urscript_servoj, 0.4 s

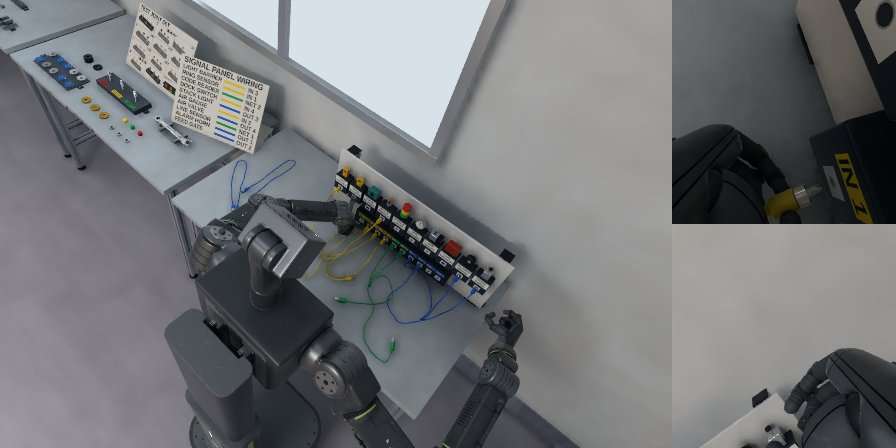R joints -22 63 36 113 89 -33 62, 506 -401 391, 55 79 -26, 82 -57 1, 14, tips 14 21 91, 14 59 92, 5 36 63, -8 34 55, -18 32 50. L joints 56 24 -75 58 48 -52 155, 671 153 45, 57 -57 -59, 3 -70 71, 3, tips 14 -26 91, 16 -47 92, 5 -38 53, -8 -36 47, -18 -35 43. Torso joints 802. Base. Camera -244 -327 1390, 51 33 -79, 66 -74 13
servoj([-0.3766, 1.0949, 0.6240, 1.9799, 1.5580, -0.5785, 1.0863]) # right
rq_move(211) # right
set_thumb([0.014, 0.021, 0.091]) # right
set_index([0.014, 0.059, 0.092]) # right
set_middle([0.005, 0.036, 0.063]) # right
set_ring([-0.008, 0.034, 0.055]) # right
set_little([-0.018, 0.032, 0.050]) # right
servoj([0.9818, 0.4263, -1.3114, 1.0148, 0.8374, -0.9059, 2.7087]) # left
rq_move(244) # left
set_thumb([0.014, -0.026, 0.091]) # left
set_index([0.016, -0.047, 0.092]) # left
set_middle([0.005, -0.038, 0.053]) # left
set_ring([-0.008, -0.036, 0.047]) # left
set_little([-0.018, -0.035, 0.043]) # left
set_torso([0.802])
set_base([0.000, 0.000, 0.0000])

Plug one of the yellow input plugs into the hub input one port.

rq_move(210) # right
set_thumb([0.014, 0.021, 0.090]) # right
set_middle([0.005, 0.037, 0.063]) # right
set_little([-0.018, 0.032, 0.049]) # right
servoj([0.9999, 0.3724, -1.3001, 0.9080, 0.8702, -0.9011, 2.6589]) # left
rq_move(255) # left
set_thumb([0.015, -0.032, 0.089]) # left
set_index([0.017, -0.041, 0.089]) # left
set_ring([-0.009, -0.035, 0.047]) # left
set_base([0.000, 0.000, 0.0001])
